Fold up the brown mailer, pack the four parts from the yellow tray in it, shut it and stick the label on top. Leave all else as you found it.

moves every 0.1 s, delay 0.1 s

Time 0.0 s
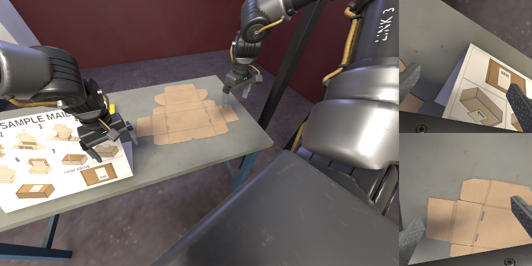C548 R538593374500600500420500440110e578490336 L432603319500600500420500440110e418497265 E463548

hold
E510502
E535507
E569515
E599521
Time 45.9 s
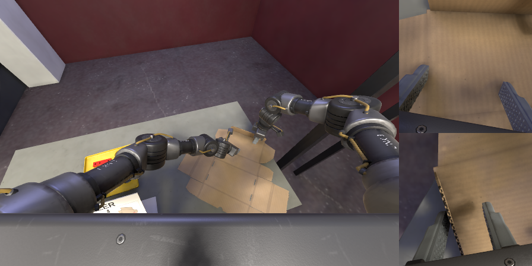C556 R582681359501600501456502410036e606578314 L548687353543575550576500435090e461608303 E500556

R507504515
R506505513
R502506507
hold
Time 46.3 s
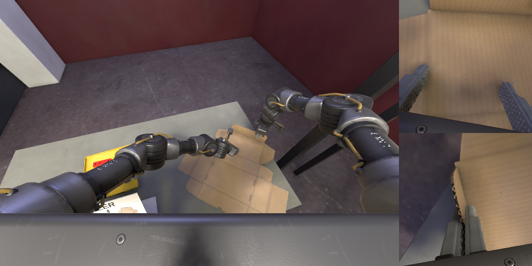C556 R585681365501600501456502410002e602578317 L548687353543575550576500435090e461608303 E500556

hold
hold
hold
hold
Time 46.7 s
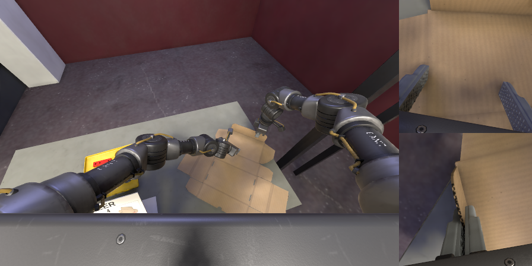C556 R585680365500600499456499410002e600578317 L548687353543575550576500435090e461608304 E500556

Le509494502
Le513487506
Le515482508
L499512501e517482507
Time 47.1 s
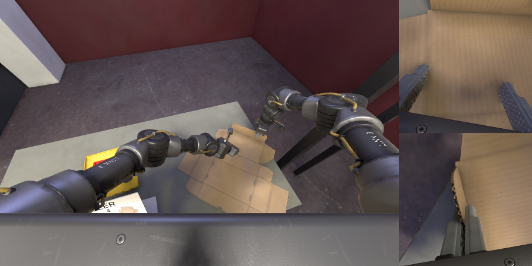C556 R586681365500600500456499410002e601578317 L548687353543575550576500435090e463605305 E500556

Le518483506
Le519483504
Le520484502
Le521485500
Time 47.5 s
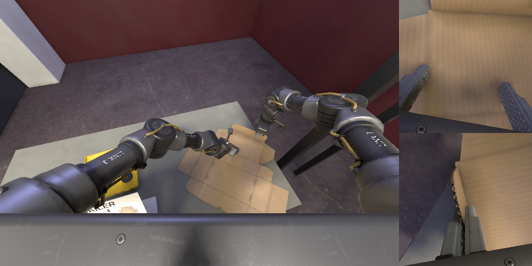C556 R586680365500600500456499410002e601578317 L548687353543575551576500435090e467597309 E500556

Le520487498
hold
hold
hold
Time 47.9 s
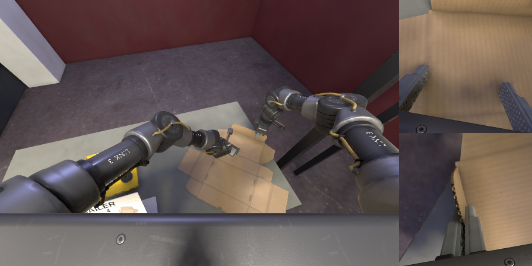C556 R585681365500600500456499410002e600578317 L548687353543575551577500436090e473591311 E500556

R501504505 L499497500
R501502505 L497483499497500501520e485490513
L491474498494494500500e474489517
L483475495491488499500e469496514
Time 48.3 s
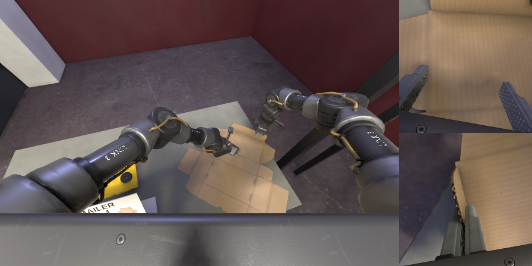C556 R585680365500600500456500410002e600578316 L547683351542577549577499436090e470588311 E500556

L479483492490484498500
L478492492489482498500
L478499492489482498500
L478501493489482498500
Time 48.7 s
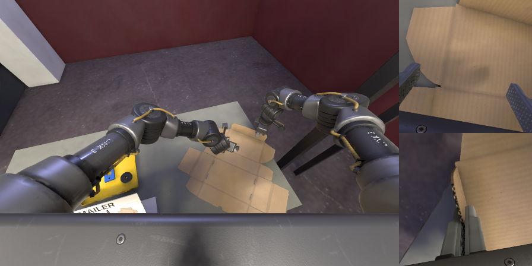C556 R585680365500600500456500410002e601578316 L539677349533582546588490454110e460588316 E500556

L477502492489482498500
L477501491489482498500
L477501491489482498500
L479501491489482498500
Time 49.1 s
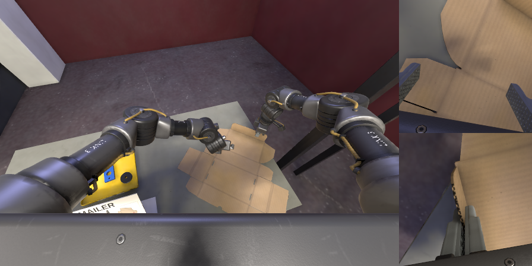C556 R585680365500600500456500410002e600578316 L530677345526588541596482479110e454591316 E500556

L478502492489482498500
L479501492489482498500
L478501491489482498500
L478501491489482498500
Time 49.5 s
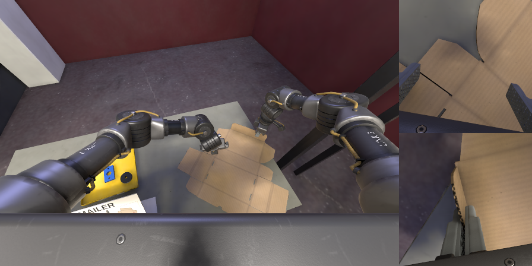C556 R585680365500600500456500410002e600578316 L522677342519592533597478505110e449594315 E500556

L478501491489482498500
L479501491489482498500
L479501490489482498500e488500501
L479500491489482498500
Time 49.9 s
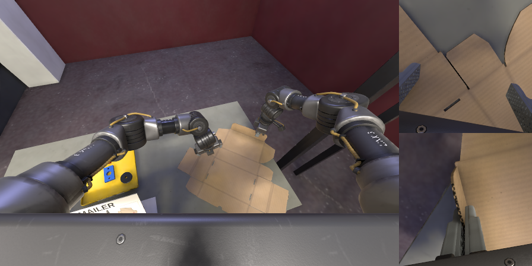C556 R585680365500600500456500410002e600578316 L514678338515596524592477532110e444597314 E500556

L479500491489483498500
L479500491489483498500
L479500491489482498500
L479501490489482498500e484500500
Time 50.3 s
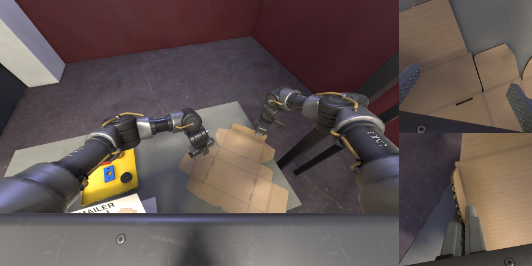C556 R585680365500600500456500410002e600578316 L505677335514598513581481555110e438597314 E500556

L480501490489482498500e483493504
L480500491489483498500e482487507
L480499491489482498500e481488506
L480499491489483498500e479493502
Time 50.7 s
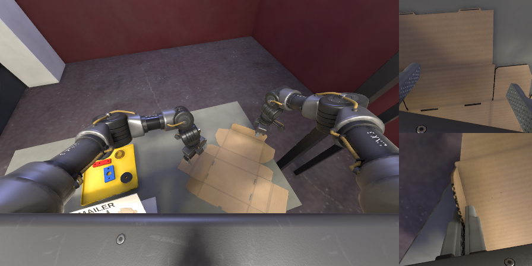C556 R585680365500600500456500410002e600578316 L498678331515599502565488575110e431596315 E500556

L480500491489482498500e478494501
L481501491489484498500e479495500
L487507494493489498500
L495514497496495499500
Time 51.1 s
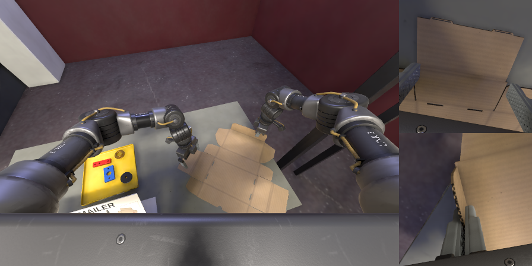C556 R585680365500600500456500410002e600578316 L490678328518598492546499589110e423593316 E500556

L500519499
R501502500500500500500 L501518501
L500516500
L500512500
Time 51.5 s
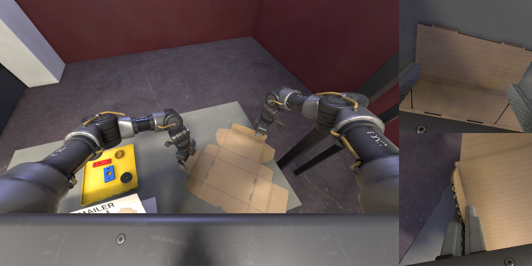C556 R585680365500600500456500410002e600578316 L490684327519598491544500590110e423596314 E500556

R500502500 L500509500
L501507501
L500506500
R500501500 L500506500
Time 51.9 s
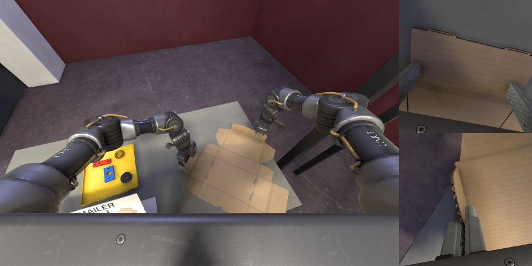C556 R585680365500600500456500410002e600578316 L490688327519598491544500590110e424598313 E500556

R500494500 L500507500
R500484500e509486501 L500509500
R498467498e518474500 L499510500
R496454494
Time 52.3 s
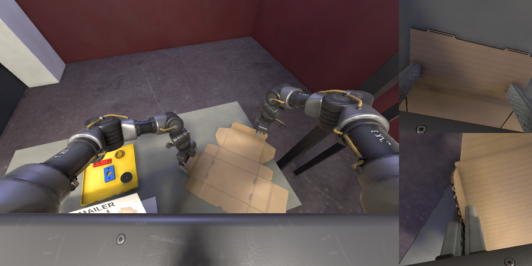C556 R585677365501600500455501410002e601576317 L490688328519598491544500590110e424598314 E500556

R494445490498499501500
R491444485497499502500
R489446481495500503500e519463496
R486448476494500504500e516458497
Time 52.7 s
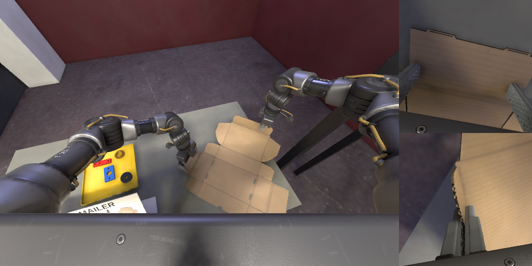C556 R583656360500600498456499410002e610563316 L490688328519598491544500590110e424598314 E500556

R484452471493499505500e513451496
R481455466492499505500e512454495
R479460461492499505500e509460493
R477466457492500505500e511470491
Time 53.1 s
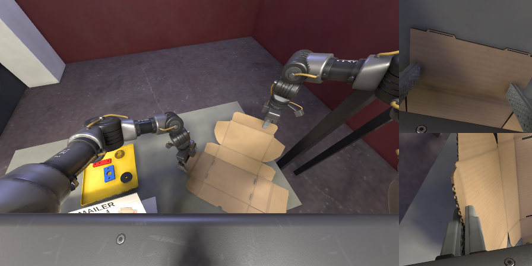C556 R577638349496599490456489411002e616546314 L489688328519598491544500590110e424598314 E500556

R475472453492500505500e510481491
R474478451492500505500e508484492
R473485449492499505500e505487494
R474492451492499505500e503493496
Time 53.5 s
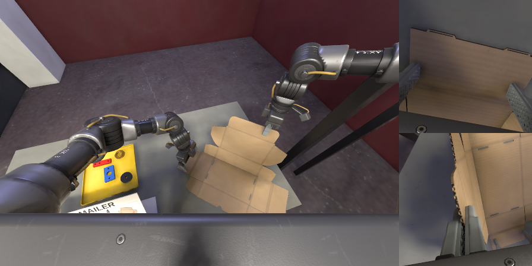C556 R568627330492598482456480412002e619537311 L489688328519598491544500590110e424598314 E500556

R482498467
R491501486496500502500
hold
hold
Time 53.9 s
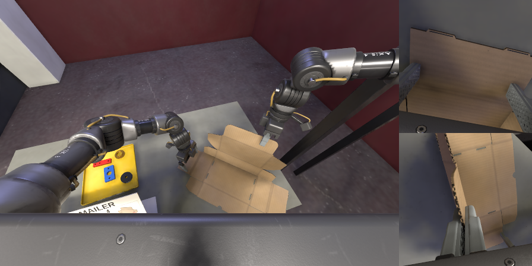C556 R562625319489597477457474414002e621534310 L490688328519598491544500590110e424598314 E500556

hold
R490503483496500502540
R480502464492500504540
R474503451489499506540
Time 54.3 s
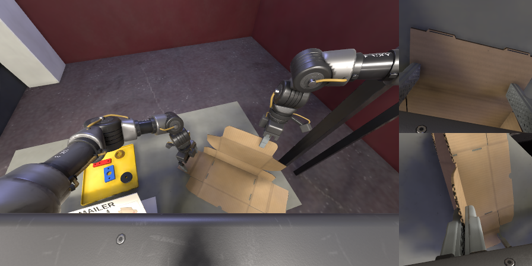C556 R560625314488596474457471414002e621535310 L490688328519598491544500590110e424598314 E500556

R473503449488499506540
R473505449487500507540e496516503
R474507449487500507540
R475511451486500507540
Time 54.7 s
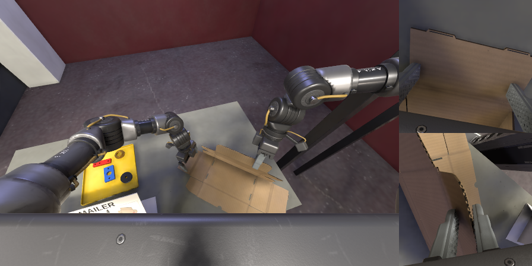C556 R550626294481590460460456420026e620541311 L490688328519598491544500590110e424598314 E500556

R476516452486500507540
R477523456488500506537
R479529460490500505500
R481534463492500504500
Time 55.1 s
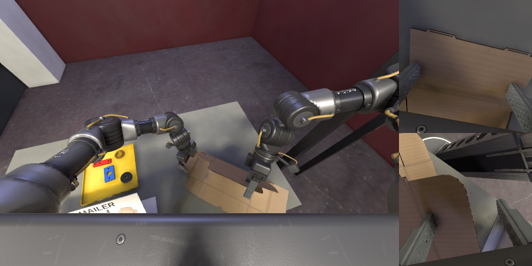C556 R541633276474580447464440428083e618553313 L490688328519598491544500590110e424598314 E500556

R483538466493500503500
R485543469494500503500e485546498
R487543475494500503500
R492529484
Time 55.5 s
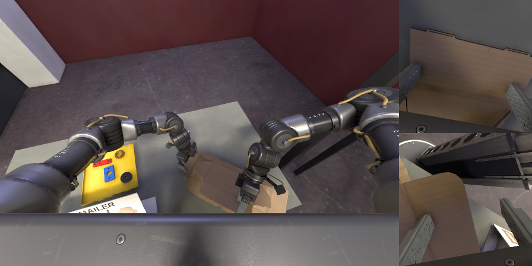C556 R535648263470574440467433434085e612570313 L490688328519598491544500590110e424598314 E500556

R497510495
R504485510502500499500
R510467522504500498500
R514458532505500497500
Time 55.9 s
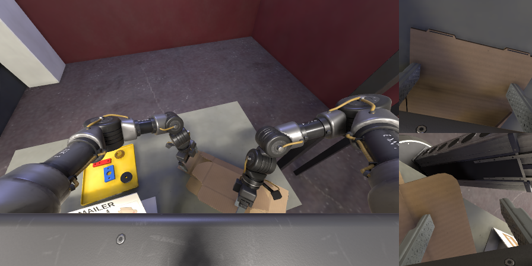C556 R534649262470574439468432434085e611576312 L490688328519598491544500590110e424598314 E500556

R516459536506500497500
R518463540506500497500
R520466543508500496500e513452498
R522473547509500495500e511455497
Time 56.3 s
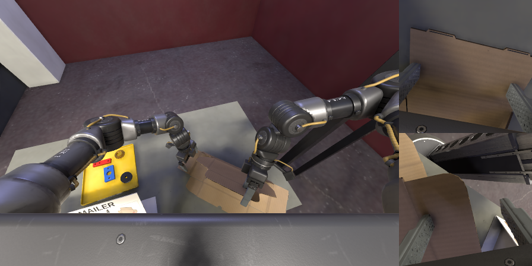C556 R541634275473579446465439429085e616558313 L490688328519598491544500590110e424598314 E500556

R524478551512500494500
R525485553511500494500
R526487556510500494500
R526487557509500495500
